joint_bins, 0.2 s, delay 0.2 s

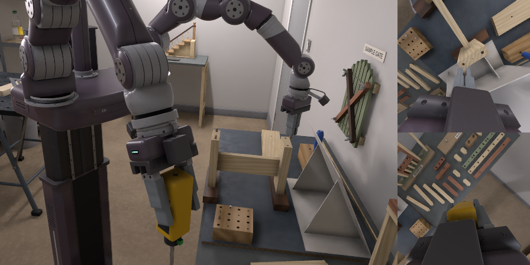R joints 15 36 7 89 6 26 -11, 587 -319 1248, 39 -6 -92, -15 -99 0, 46. L joints 24 42 33 56 0 48 140, 517 391 1128, 1 0 -100, 28 96 0, 6. Torso joints 958. Base. Camera 848 -664 1572, -51 76 -41, 81 58 6

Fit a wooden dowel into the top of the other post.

128 128 128 128 128 128 128 98 128 131 130 128 128 124 128 0 128 128 128 128
